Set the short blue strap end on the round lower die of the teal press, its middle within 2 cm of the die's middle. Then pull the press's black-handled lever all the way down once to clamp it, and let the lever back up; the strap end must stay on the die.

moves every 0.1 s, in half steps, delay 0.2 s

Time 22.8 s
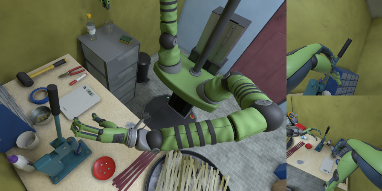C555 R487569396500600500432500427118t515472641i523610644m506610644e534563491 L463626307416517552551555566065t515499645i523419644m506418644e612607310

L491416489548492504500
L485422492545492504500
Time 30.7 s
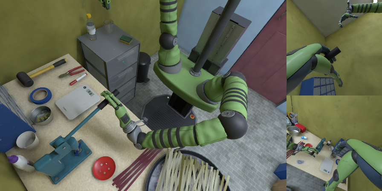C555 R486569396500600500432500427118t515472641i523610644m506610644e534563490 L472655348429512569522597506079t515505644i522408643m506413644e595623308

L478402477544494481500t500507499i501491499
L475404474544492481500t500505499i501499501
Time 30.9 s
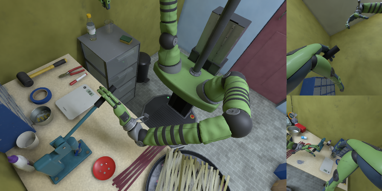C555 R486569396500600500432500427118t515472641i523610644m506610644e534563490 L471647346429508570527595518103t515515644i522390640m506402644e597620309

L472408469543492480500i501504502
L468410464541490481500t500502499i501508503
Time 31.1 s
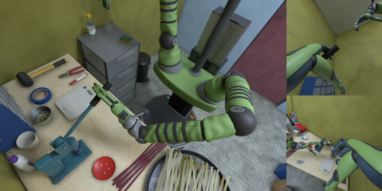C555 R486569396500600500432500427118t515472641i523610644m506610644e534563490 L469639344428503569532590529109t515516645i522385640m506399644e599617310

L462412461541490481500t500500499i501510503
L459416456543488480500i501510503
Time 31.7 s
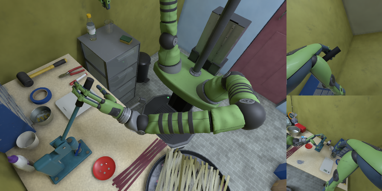C555 R486569396500600500432500427118t515472641i523610644m506610644e534563491 L459619334423494563543567560106t515519643i523397644m506399644e601610313

L446440441539486475500
L443444438538486476500
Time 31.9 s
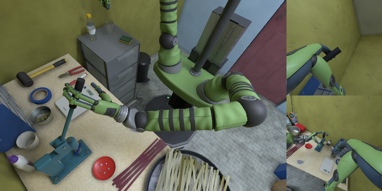C555 R486569396500600500432500427118t515472641i523610644m506610644e534563491 L455613329420492560545557568105t515519643i523400644m506399644e600608315

L446450435536486475500i499500500
L456458435533486477500
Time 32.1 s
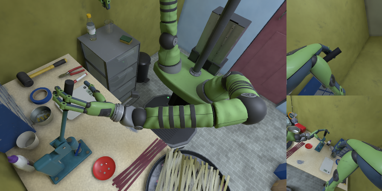C555 R486569396500600500432500427118t515472641i523610644m506610644e534563491 L450609324418492556547546575104t515519643i524401644m506399644e598607316

L489470436526488481500i499499500
L525480440518492487500i500498500
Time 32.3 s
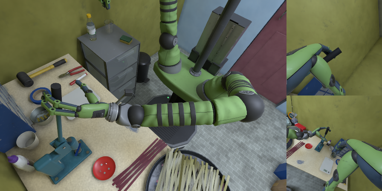C555 R486569396500600500432500427118t515472641i523610644m506610644e534563491 L445605319415492552547535581104t515520643i523401644m506399644e596606318

L563490442
L586498444
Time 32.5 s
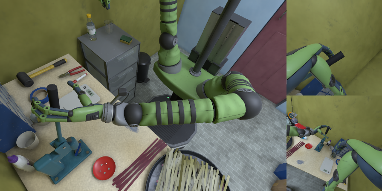C555 R486569396500600500432500427118t515472641i523610644m506610644e534563491 L443603313413493549546527585104t515520643i523401644m506399644e597605318

L600502448502498499500
L605506454
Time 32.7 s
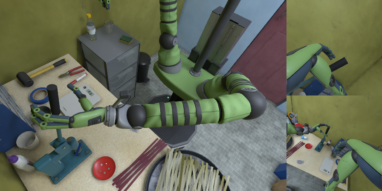C555 R486569396500600500432500427118t515472641i523610644m506610644e535563491 L448602308413493548545524586105t515520643i523399644m506399644e603603316

L609504477
L612502503
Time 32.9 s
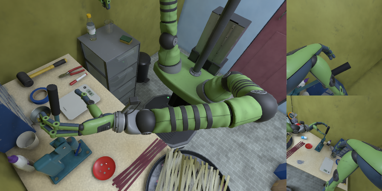C555 R486569396500600500432500427118t515472641i523610644m506610644e535563491 L456603304412494547545523586105t515520643i523399644m506399644e611601314

L618500535
L619498555
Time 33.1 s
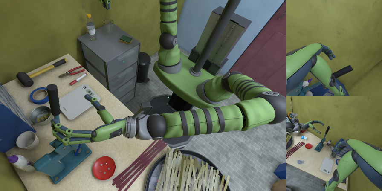C555 R487569396500600500432500427118t515472641i523610644m506610644e534563491 L465603301412494547544523587105t515520643i523399644m506399644e619598313

L605498561
L586498553
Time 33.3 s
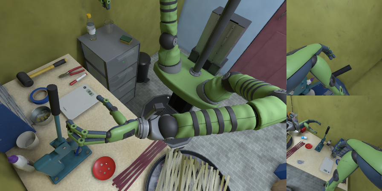C555 R487569396500600500432500427118t515472641i523610644m506610644e534563491 L475604304412494547544523587105t515520643i523399644m506399644e628593315

L554500536
hold
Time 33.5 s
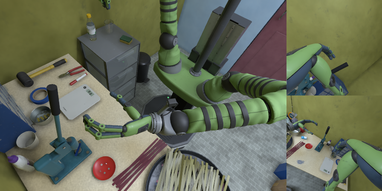C555 R487569396500600500432500427118t515472641i523610644m506610644e534563490 L483603309412493547544523587105t515520643i523399644m506399644e634588319

hold
L504498505
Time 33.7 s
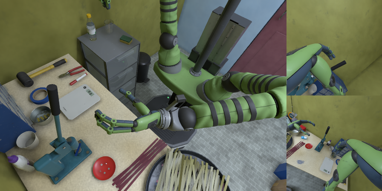C555 R487569396500600500432500427118t515472641i523610644m506610644e534563490 L488604311412494547544523587105t515520643i523399644m506399644e637587320

hold
hold
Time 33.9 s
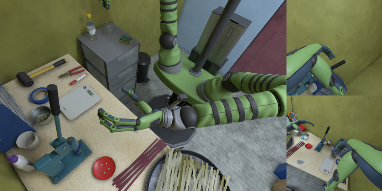C555 R486569396500600500432500427118t515472641i523610644m506610644e534563490 L488604312412494547545523586105t515520643i523399644m506399644e637587320

hold
L501498502
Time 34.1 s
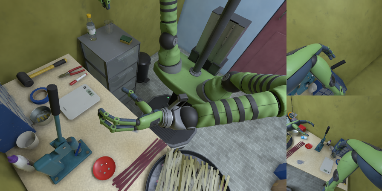C555 R487569396500600500432500427118t515472641i523610644m506610644e534563490 L488604312412494547545523586105t515520643i523399644m506399644e637586320

hold
hold
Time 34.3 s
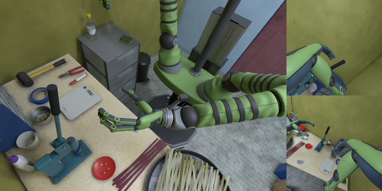C555 R487569396500600500432500427118t515472641i523610644m506610644e534563490 L488604312412494547545523586105t515520643i523399644m506399644e637587320

hold
hold
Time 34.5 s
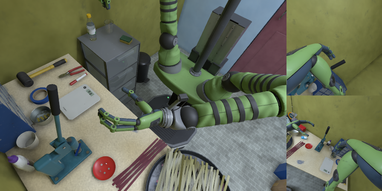C555 R487569396500600500432500427118t515472641i523610644m506610644e534563490 L488604312412494547545523586105t515520643i523399644m506399644e637587320

hold
hold
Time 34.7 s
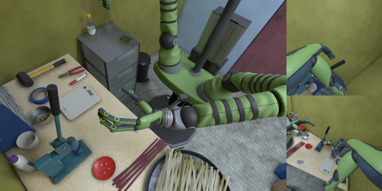C555 R487569396500600500432500427118t515472641i523610644m506610644e534563490 L488604312412494547545523586105t515520643i523399644m506399644e637587320

hold
hold
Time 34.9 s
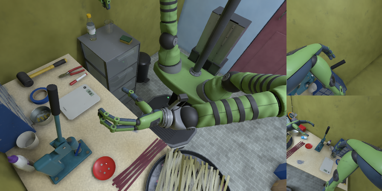C555 R487569396500600500432500427118t515472641i523610644m506610644e534563490 L488604312412494547545523586105t515520643i523399644m506399644e637587320

done
